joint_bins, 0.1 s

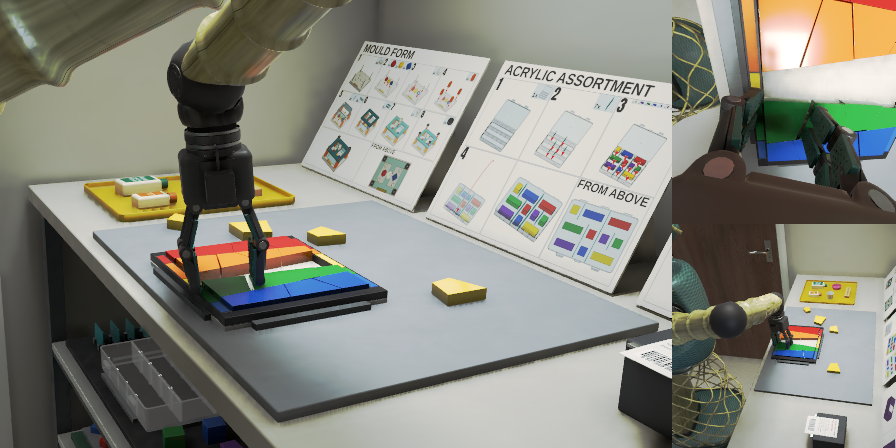R joints 127 37 52 131 -80 -64 22, 552 -110 900, 7 -4 -100, 87 -49 8, 62. Torso joints 560. Base. Camera -28 -915 1236, 66 70 -27, 73 -68 3

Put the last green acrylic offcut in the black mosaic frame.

128 128 128 128 128 128 127 142 128 128 128 128
